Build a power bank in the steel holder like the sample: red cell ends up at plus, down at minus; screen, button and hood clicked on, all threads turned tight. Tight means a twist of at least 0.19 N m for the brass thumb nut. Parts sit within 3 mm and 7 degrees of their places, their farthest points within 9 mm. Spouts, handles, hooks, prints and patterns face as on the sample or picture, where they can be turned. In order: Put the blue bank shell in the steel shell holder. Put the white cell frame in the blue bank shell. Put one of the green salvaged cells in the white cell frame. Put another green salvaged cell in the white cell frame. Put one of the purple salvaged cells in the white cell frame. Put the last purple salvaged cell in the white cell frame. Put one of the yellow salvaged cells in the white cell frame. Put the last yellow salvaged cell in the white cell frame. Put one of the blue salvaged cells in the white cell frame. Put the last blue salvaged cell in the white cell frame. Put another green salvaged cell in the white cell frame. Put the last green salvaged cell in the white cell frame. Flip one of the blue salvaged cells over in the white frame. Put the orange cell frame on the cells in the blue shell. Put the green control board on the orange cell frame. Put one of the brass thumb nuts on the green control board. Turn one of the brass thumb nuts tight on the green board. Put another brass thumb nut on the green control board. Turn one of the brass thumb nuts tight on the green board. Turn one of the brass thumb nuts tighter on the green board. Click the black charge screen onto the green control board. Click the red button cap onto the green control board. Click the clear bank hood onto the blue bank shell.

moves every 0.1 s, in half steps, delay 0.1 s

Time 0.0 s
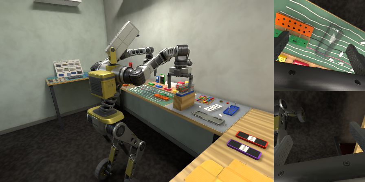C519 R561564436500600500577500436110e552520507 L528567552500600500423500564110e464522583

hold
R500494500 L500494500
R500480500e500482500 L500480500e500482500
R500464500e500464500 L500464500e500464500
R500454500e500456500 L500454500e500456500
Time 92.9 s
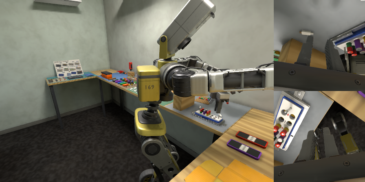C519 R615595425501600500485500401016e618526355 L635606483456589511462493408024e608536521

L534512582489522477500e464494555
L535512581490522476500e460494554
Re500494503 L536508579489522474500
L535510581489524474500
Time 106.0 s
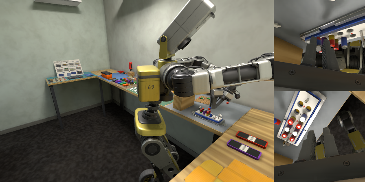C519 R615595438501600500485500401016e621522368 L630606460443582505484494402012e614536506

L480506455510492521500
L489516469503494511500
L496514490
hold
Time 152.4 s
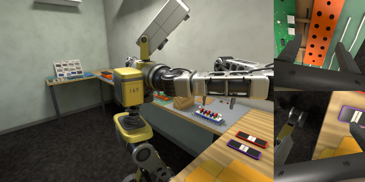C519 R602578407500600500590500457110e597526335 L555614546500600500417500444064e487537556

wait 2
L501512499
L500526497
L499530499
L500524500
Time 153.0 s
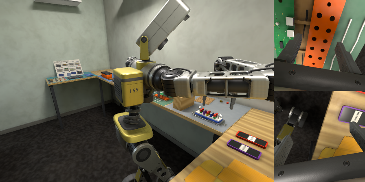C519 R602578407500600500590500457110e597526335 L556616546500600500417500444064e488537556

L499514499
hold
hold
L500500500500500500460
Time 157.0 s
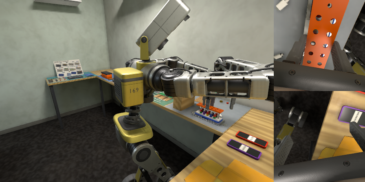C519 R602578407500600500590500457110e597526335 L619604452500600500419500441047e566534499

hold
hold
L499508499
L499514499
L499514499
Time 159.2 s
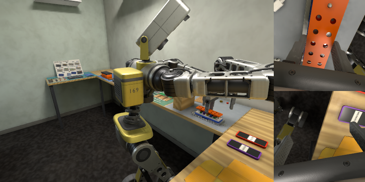C519 R602578407500600500590500457110e597526335 L619610453500600500419500441047e566538498

L500500494
L503500494
L503500497500500500500
L506500500
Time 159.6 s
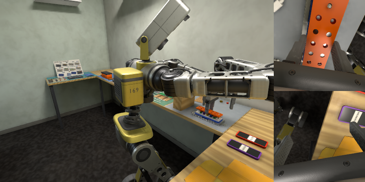C519 R602578407500600500590500457110e597526335 L619610452500600500419500441047e566538498

L503502500
L500502500
L500502500
L500502500
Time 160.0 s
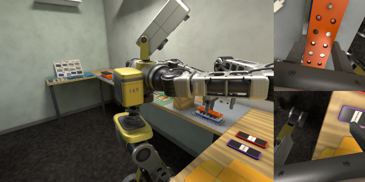C519 R602578407500600500590500457110e597526335 L619610452500600500419500441047e566538498

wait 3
L500502500499500499510
hold
L500500500
hold
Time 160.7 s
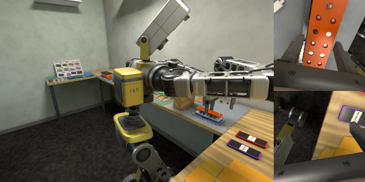C519 R602578407500600500590500457110e597526335 L619610452501600499419500441057e566538499

L500496500
L500482500
L500462500
L497432506
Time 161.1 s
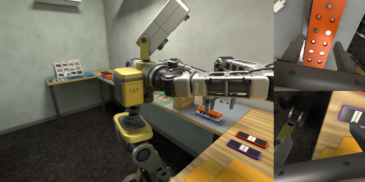C519 R602578407500600500590500457110e597526335 L619608452501600499419500441057e566537499

L494408511
L489400523
L484404532
L477412548e476446544
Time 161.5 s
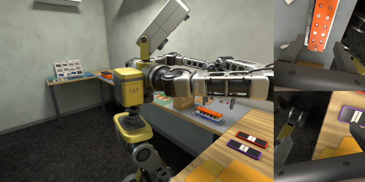C519 R602578407500600500590500457110e597526335 L617588456501600499419500441057e564527504

L470422561501498501500e466450554
L463436573e459462563
L460452582e452474570
L457468587e446484573
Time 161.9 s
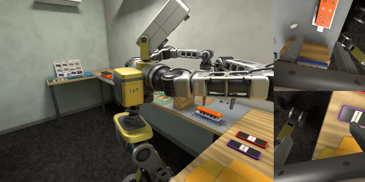C519 R602578407500600500590500457110e597526335 L610572470501600500420501440057e557517516

L456480592499498501500e442492572
L453490595
L453496595501498501500
L454500596501498501500
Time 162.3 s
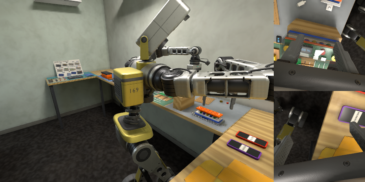C519 R602578407500600500590500457110e597526335 L600568491501600499420500439057e544514532

L454500596501498501500
L453500595501498501500
L453500595
L453504595500498500500e428508535
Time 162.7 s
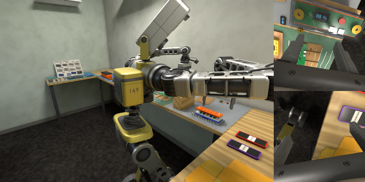C519 R602578407500600500590500457110e597526335 L591568512501600500421500438057e528517544

L453506595
L454514593501498501500
L456524592501498501500
L457538587501498501500
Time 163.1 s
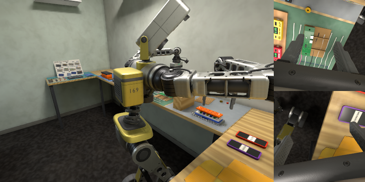C519 R602578407500600500590500457110e597526335 L581570533500600500422500437057e513520552

L460550582
L466564573500498500500
L470576563
L476588549
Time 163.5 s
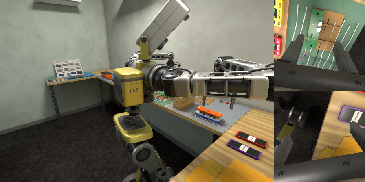C519 R602578407500600500590500457110e597526335 L572583550500600499423500436057e501527555

L483596537e489524503
L489600525e499520501
L493596516500498500500
L496574507
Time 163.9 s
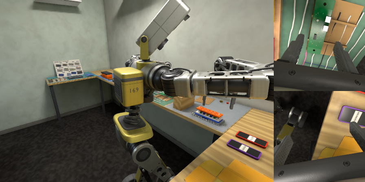C519 R602578407500600500590500457110e597526335 L569604558500600499423500436057e498532556

L499548501
L500524500501500499500
hold
hold
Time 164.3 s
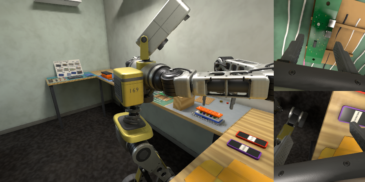C519 R602578407500600500590500457110e597526335 L569613558500600500424500436057e500536556

hold
L500514500
L500530500
L500534500
L500526500
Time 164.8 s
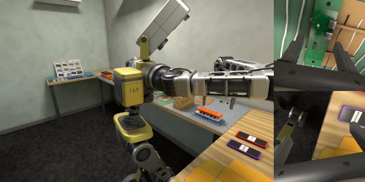C519 R602578407500600500590500457110e597526335 L568616558500600500424500436057e500537556

L500516500
hold
hold
L499498499500500500493
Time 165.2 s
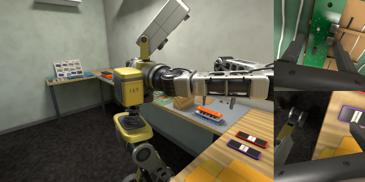C519 R602578407500600500590500457110e597526335 L568620558500600500424500436057e501538556

hold
L500500500500500500493
hold
L500500500500500500493
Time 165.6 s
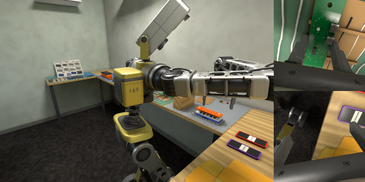C519 R602578407500600500590500457110e597526335 L568620558500600500424500436043e501538556

hold
L499498501500500500493
L500482500
L501458499
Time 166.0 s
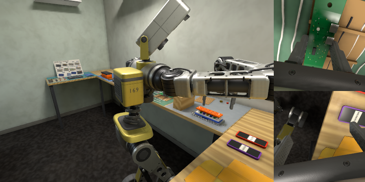C519 R602578407500600500590500457110e597526335 L568619558500600500424500436043e501538556

L503426497
L504404490
L511394480
L516396470e508462497
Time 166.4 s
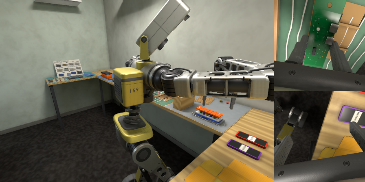C519 R602578407500600500590500457110e597526335 L569602557501600500424500435043e498534556

L521404456
L527412442
L534426429499502501500
L541440420
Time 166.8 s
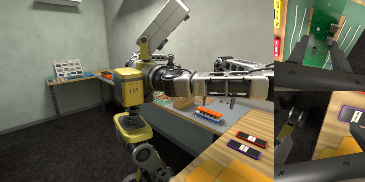C519 R602578407500600500590500457110e597526335 L574581546500600500423500436043e501527555

L544458411500502500500
L547470405
L547482403500502500500e571478475
L549492401e574480469
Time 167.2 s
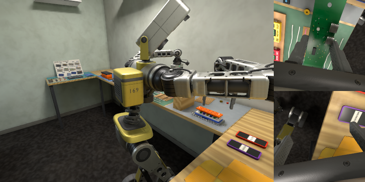C519 R602578407500600500590500457110e597526335 L584573526500600500423500437043e514522552

L549498401500502500500e574482464
L549500401e575484457
L550500403499502499500
L550500400499504499500
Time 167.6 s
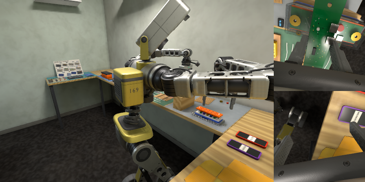C519 R602578407500600500590500457110e597526335 L594572504500600501422500438043e531517543

L550500400
L549500401
L547504403500502500500
L549510404
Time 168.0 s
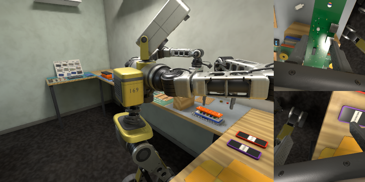C519 R602578407500600500590500457110e597526335 L605572482500600500421500439043e547516529

L547524405499502499500
L544540411
L539562425
L531580438
